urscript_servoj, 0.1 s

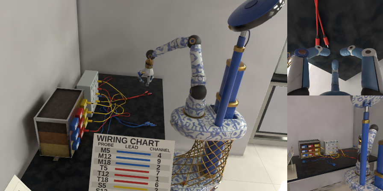R joints 93 29 58 110 148 -53 -114, 360 -324 68, 7 -7 -100, 6 -100 7, 30, tips 0 -23 133, 20 11 133, -20 12 133. Torso joints 468. Base. Camera 710 1411 990, -17 -85 -50, -99 15 7
servoj([1.6271, 0.5054, 1.0163, 1.9113, 2.5844, -0.9225, -1.9933])
rq_move(201)
set_thumb([0.000, -0.023, 0.133])
set_index([0.020, 0.011, 0.133])
set_middle([-0.020, 0.012, 0.133])
set_torso([0.468])
set_base([0.000, 0.000, 0.0000])

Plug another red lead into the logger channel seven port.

servoj([1.7298, 0.4925, 1.1054, 1.9666, 2.5954, -0.9728, -2.2111])
set_middle([-0.020, 0.012, 0.132])
set_base([0.000, 0.000, 0.0002])
